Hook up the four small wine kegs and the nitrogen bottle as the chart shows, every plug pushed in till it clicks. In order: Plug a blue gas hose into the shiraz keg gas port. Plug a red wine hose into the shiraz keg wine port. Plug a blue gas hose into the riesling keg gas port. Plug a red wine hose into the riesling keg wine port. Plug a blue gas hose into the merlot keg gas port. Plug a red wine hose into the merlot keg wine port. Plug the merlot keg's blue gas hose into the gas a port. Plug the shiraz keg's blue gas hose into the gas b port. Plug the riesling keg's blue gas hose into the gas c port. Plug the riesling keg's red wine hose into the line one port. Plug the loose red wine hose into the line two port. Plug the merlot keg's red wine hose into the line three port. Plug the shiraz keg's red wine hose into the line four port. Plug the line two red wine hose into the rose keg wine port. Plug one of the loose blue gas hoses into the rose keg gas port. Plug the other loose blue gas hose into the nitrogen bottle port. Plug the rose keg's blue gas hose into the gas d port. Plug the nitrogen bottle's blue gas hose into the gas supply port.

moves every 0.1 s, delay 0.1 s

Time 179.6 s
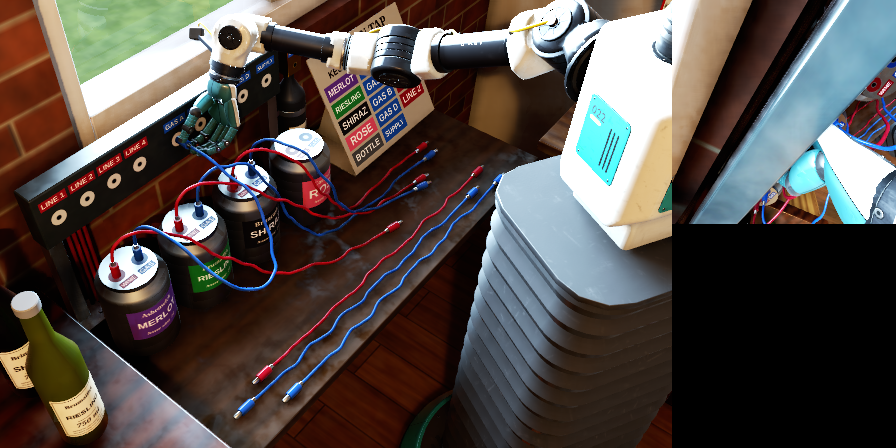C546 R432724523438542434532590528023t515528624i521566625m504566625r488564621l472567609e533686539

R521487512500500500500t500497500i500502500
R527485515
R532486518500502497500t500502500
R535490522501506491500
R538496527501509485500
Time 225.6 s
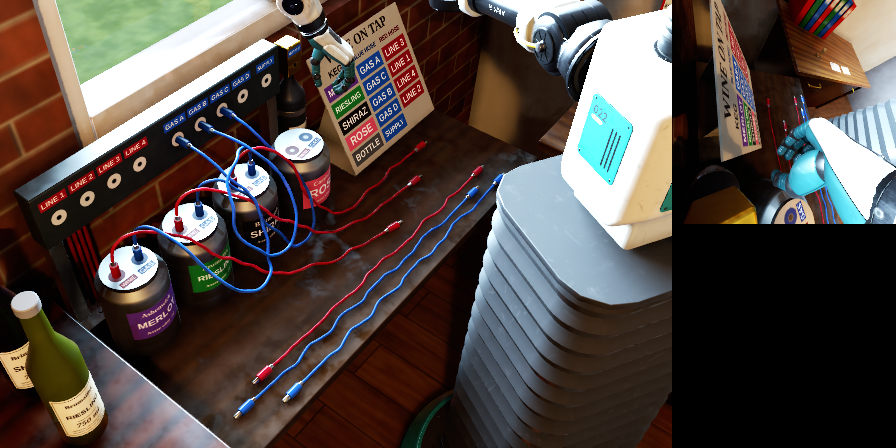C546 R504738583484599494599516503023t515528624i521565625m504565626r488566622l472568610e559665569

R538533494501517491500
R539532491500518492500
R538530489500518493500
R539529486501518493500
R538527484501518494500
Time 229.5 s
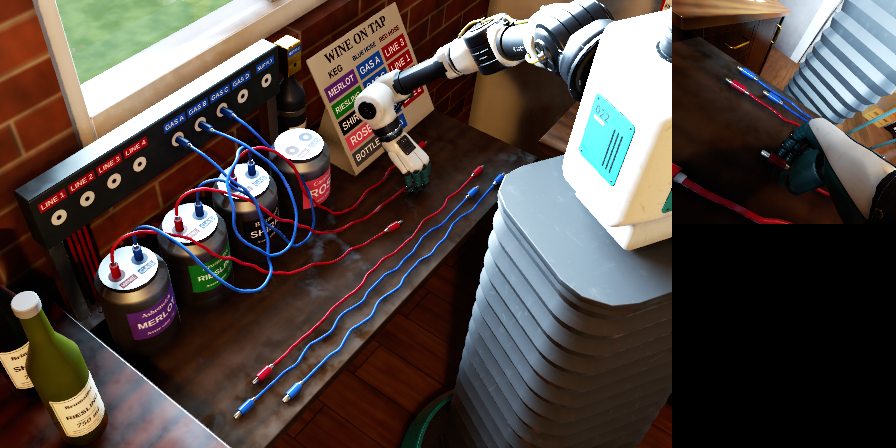C546 R549792569506600506574500433014t515532624i521560626m504560624r488559622l473559609e580695563

Ri500501500m500497501r500495500l500496500
Rm500496501r500495500l500496500
Rt500503499i500498499m500501500r500499500l500501500
R499500500t501511498i500494499m500501500
R499496500t501519495i500490497m500498499
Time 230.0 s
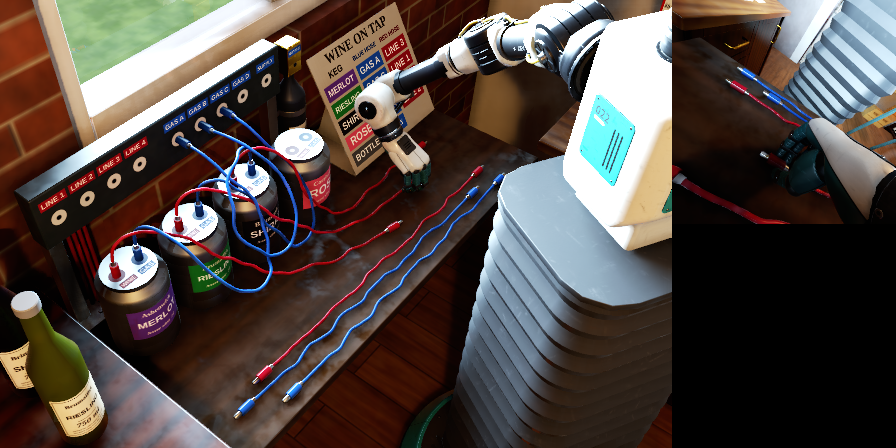C546 R549792569506600506574500433013t515531624i521560625m504558624r488553622l473555609e580695563

R499489500t502526490i499486495m500495498
R500479499t503526489i499484494m501493497r500499500l500499500
R500470499t503526489m501492497
R501464498
R500466498r500498499l500499500
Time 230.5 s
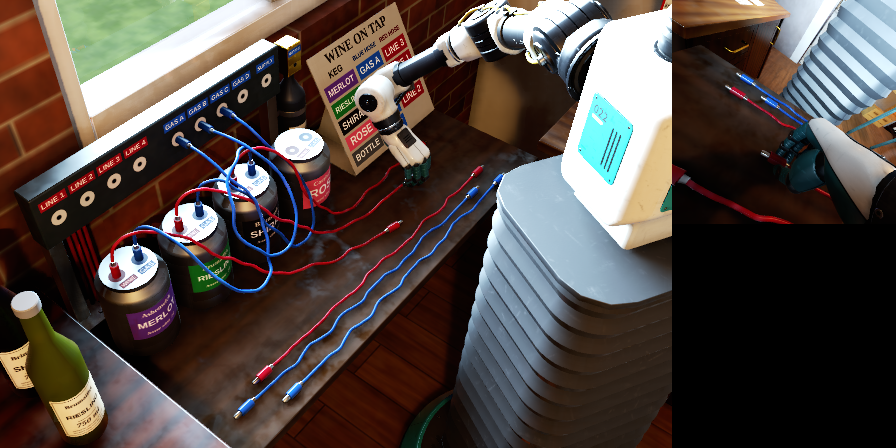C546 R549782569506600507574500433009t515536624i522560626m504559625r487555623l472556609e581683570

R500479498i498483494r500497499
hold
R500497499t502521492i499485495m500493498l500499500
Rt502518493i500487495m500494498
hold
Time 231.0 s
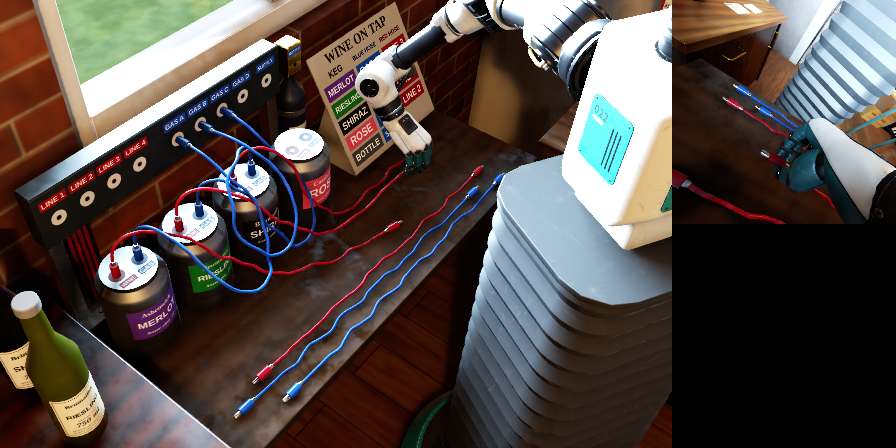C546 R548777569506600507574500433009t515535624i521560626m504559625r487554622l472555609e579676572

Rt502519493i499486495r500497499
hold
hold
R501495496498498500500
R503491493495494499500
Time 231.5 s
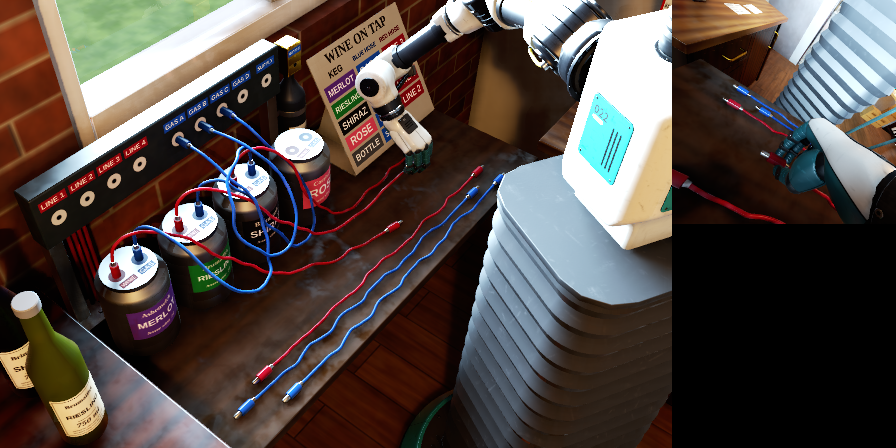C546 R549777569506600507574500433009t515535624i522560626m504558625r487554622l472554609e579676572

R505489486492489499500
R507490477490486499500
R505489466490484499500
R500486457491483500500
R491480452493484500500t502521492m501494497
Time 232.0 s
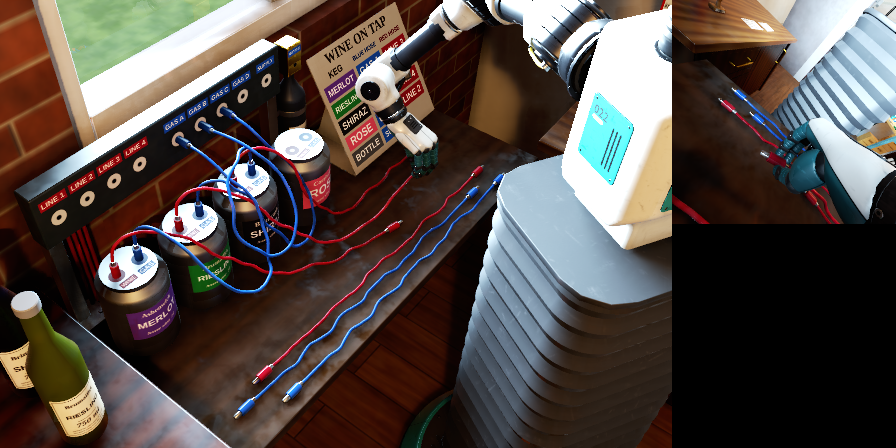C546 R551773558508600493587490451009t515535624i522560626m504558625r487554622l472554609e577673573

R484474451496485501500t502523491i498485494m501493497
R477469453498486502500t503526490i498483494m501492497
R474466457500487504500t503527489
R471465461499489505500
R469464464498489507500t502527489i499481493r501497499l500499500
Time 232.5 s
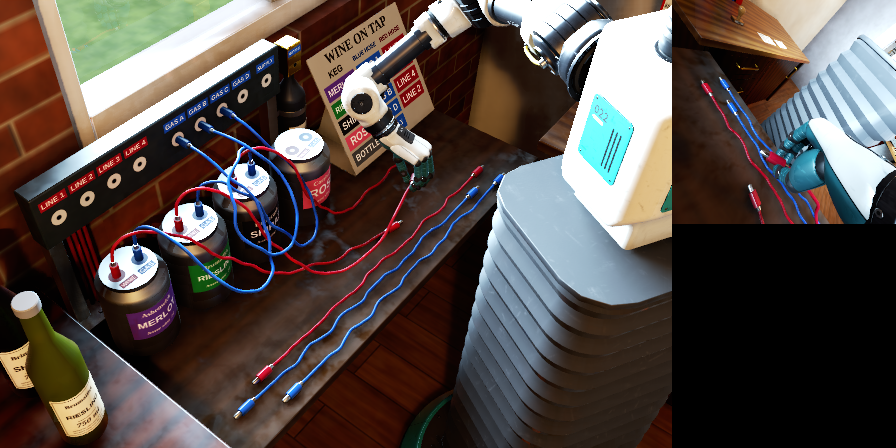C546 R541760535505599491597492475009t516536624i521560626m504558626r487554622l472554609e571675571

R468464467497490508500
R467464470497490510500t501519493i499485495m500493497
R465463472496490512500t502521492i499484494l500499500
R464462474495490514500t501520493i499485495r500497499
R463461477495490515500
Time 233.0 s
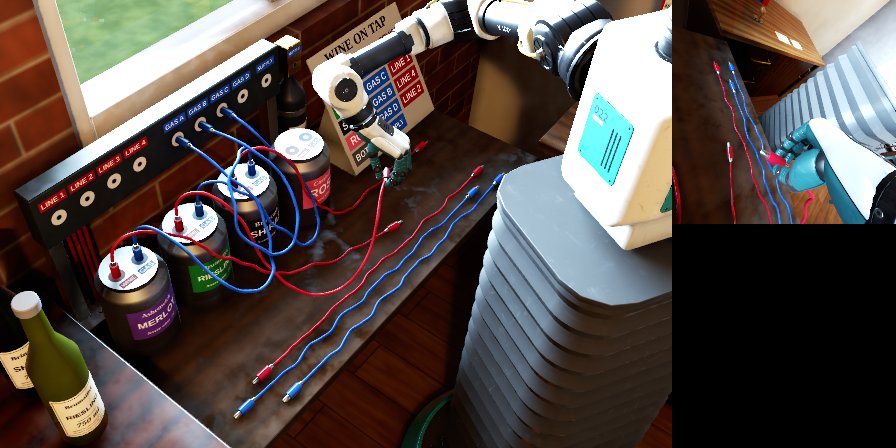C546 R524742520491598485599508493009t516535624i522560627m504558626r487554623l472553609e564680566

R463461479495491515500
R463462481494492516500t502522491i498484494m501493497r501497499
R462462483493492517500
R460462486493492518500
R460465488493493518500t502522492
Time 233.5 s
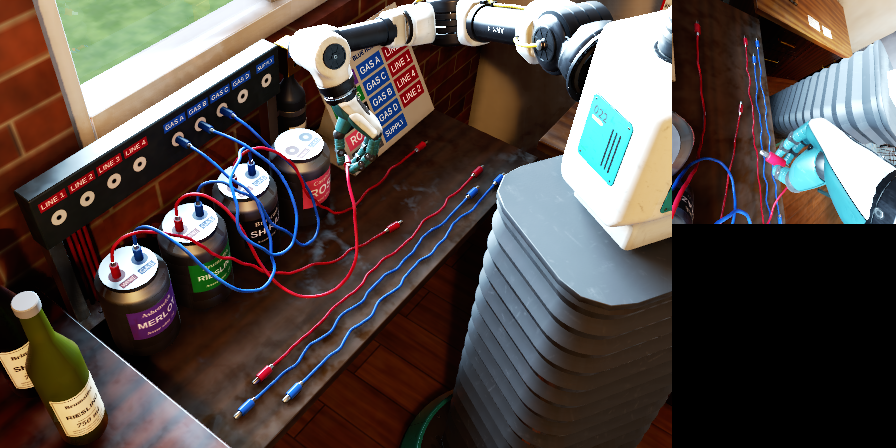C546 R504723511468590472594535506009t516535624i521560626m504558626r487553623l472552609e556681562

R463470491494494516500t501521493i499485495
R471477493496495513500
R482487496498497508500t502523491
R492494498t501522492r500497499
hold
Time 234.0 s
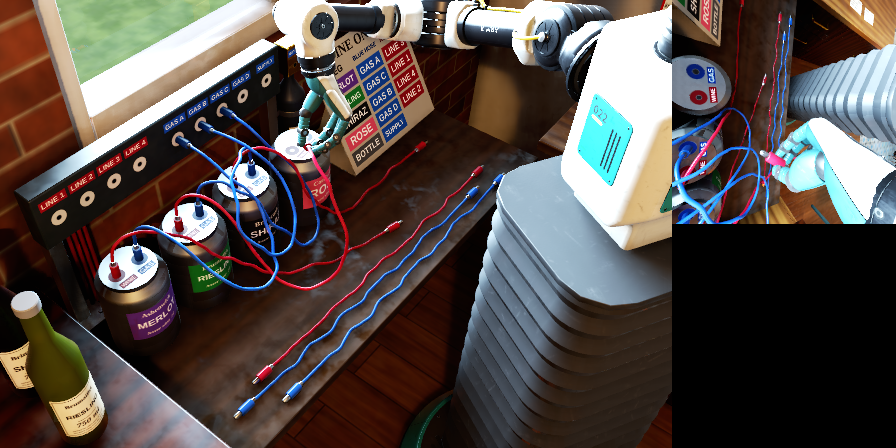C546 R489711507453579462583554510009t516535625i521560627m504557626r487553623l472552609e551681559

hold
hold
hold
hold
R501499498
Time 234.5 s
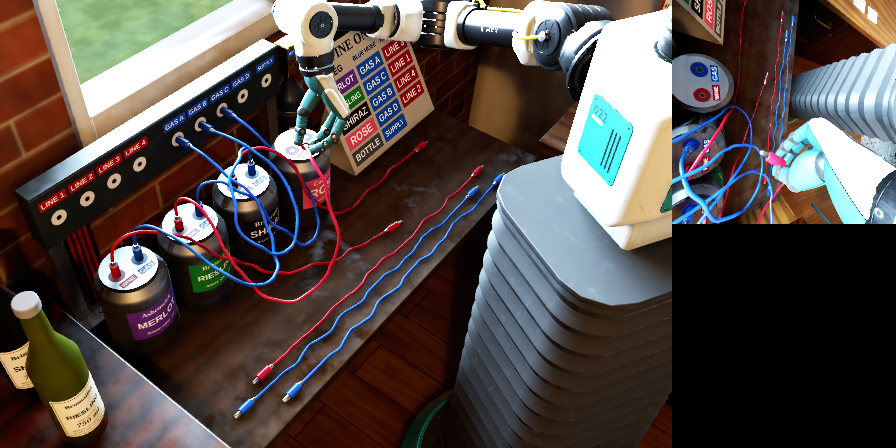C546 R489711507452579462583555510009t516535625i521560627m504557626r487553623l472552609e551681559

hold
hold
hold
hold
B505502502
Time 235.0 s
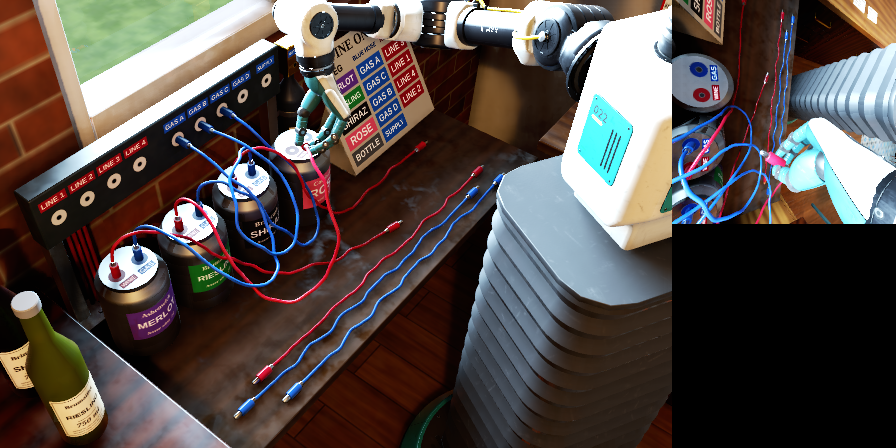C546 R489711507452579462583555510009t516535625i521560627m504557626r487553623l472552609e551681559

B513506505
B522511509
B529514513
R496500494500500500500 B536518516
R497499496 B542521518
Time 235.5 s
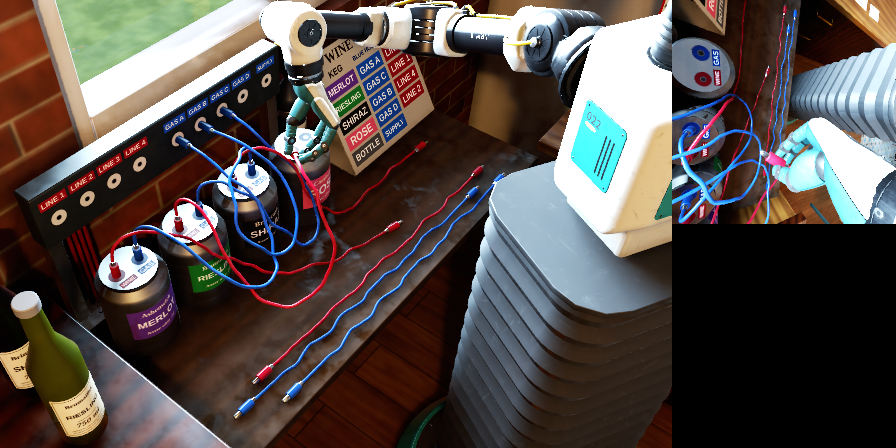C546 R480711496453579461583555512009t516535625i521560627m504557626r487553623l472552609e539682547

B547523520
B549524521
B550525522
B550525521
B547523520
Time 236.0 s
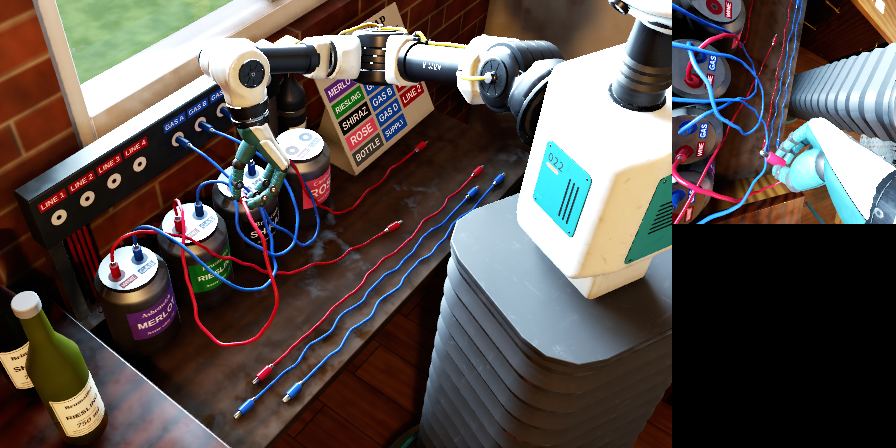C546 R457711462457579457581555519009t516535625i521560627m504557626r487553623l472552609e514681521

B543522519
B538519517
B532516514
B524512510
B516508507
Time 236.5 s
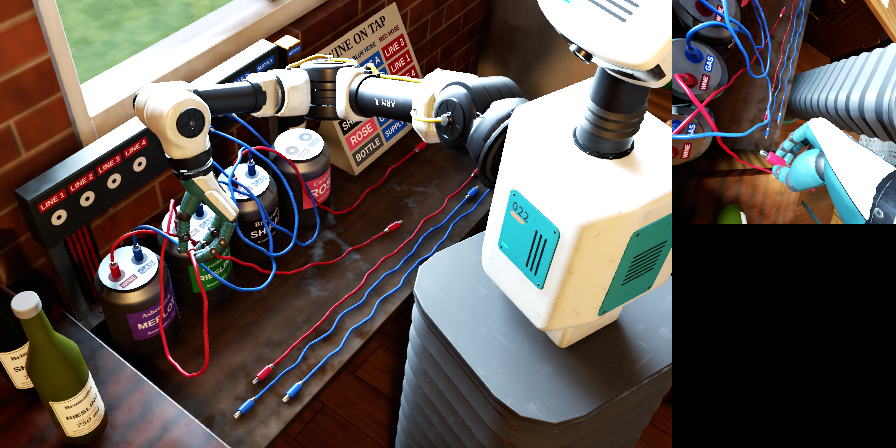C546 R443711439459579455580555523009t516535625i521560627m504557626r487553623l472552609e497680501

B508503503
hold
hold
hold
hold
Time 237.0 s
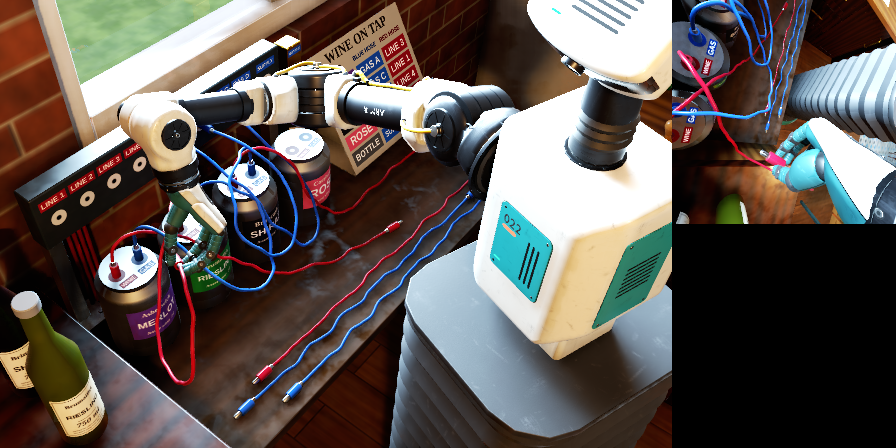C546 R442711437459579454580555524009t516535625i521560627m504557626r487553623l472552609e495681499

hold
hold
hold
hold
hold
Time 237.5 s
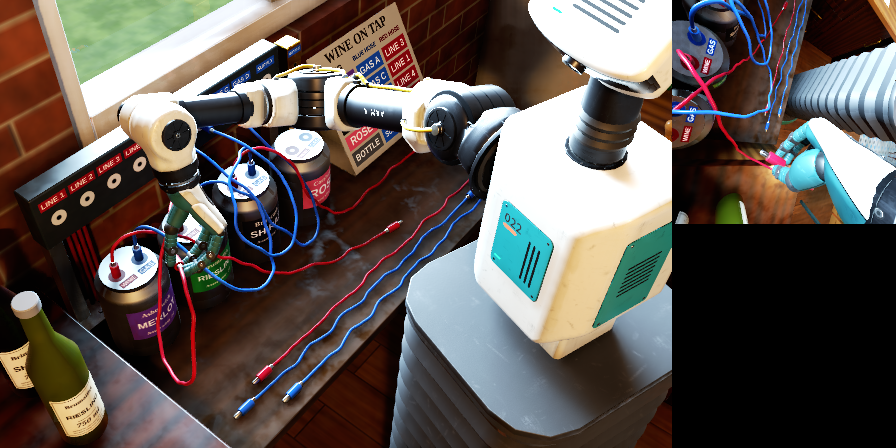C546 R442711436459579454580555524009t516535625i521560627m504557626r487553623l472552609e495681498

hold
hold
hold
hold
R491498504499498503500
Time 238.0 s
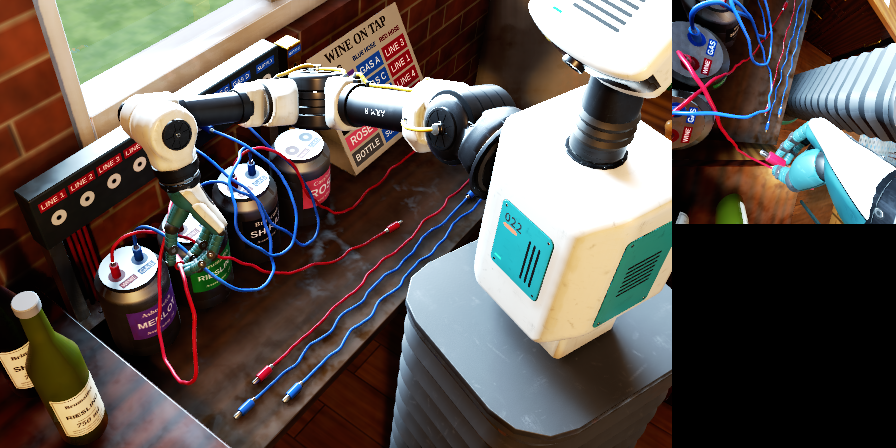C546 R442711436459579454580555524009t516535625i521560627m504557626r487553623l472552609e495681499

R480498511499496506500
R469499518498494508500
R462499520497493510500
R459499522496493512500
R458498523497493514500t502524491i499483494m500492497
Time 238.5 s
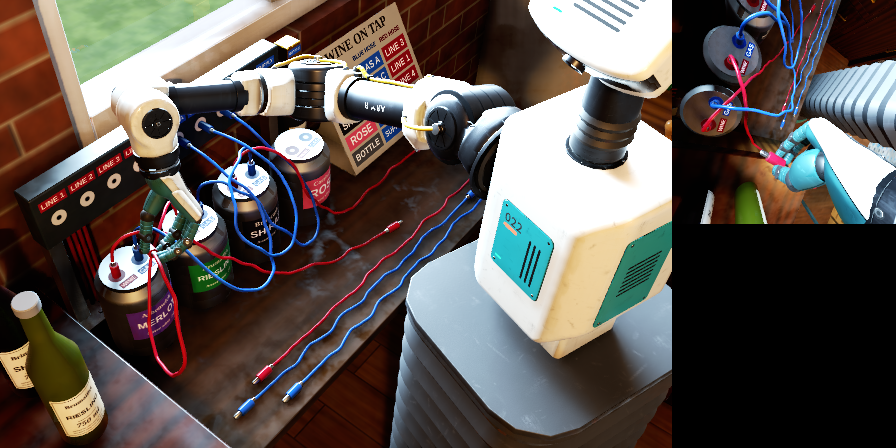C546 R426711445454571447569567528009t516535625i521560627m504557626r487553623l472552609e494677500

R459499524497493515500t502527489i499482493
R460500524497493515500t503529487i499480492m500491496l500499500
R461505524496494515500m501491496r501497499
R462511523497495515500
R465521522497495515500
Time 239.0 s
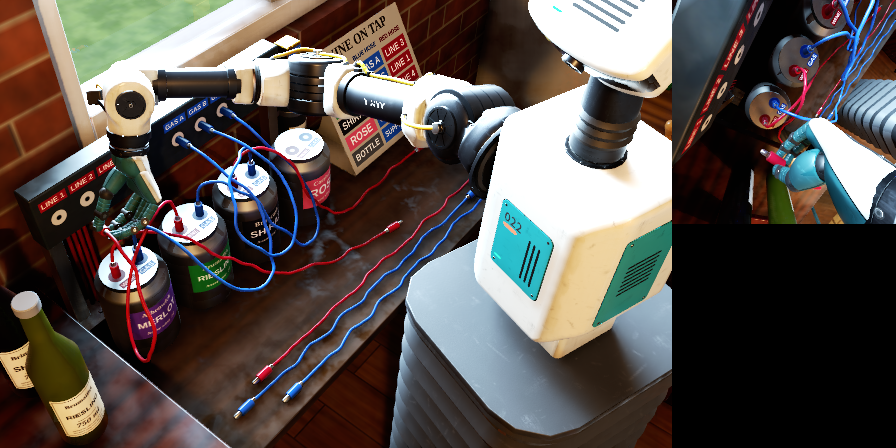C546 R405713457445554437547583531008t516535624i520560627m504557626r487552623l472552609e494676500

R470528520498496515500
R478527517498498512500
R485519513499499509500
R493509506
Rt502527489i500481493r500497499
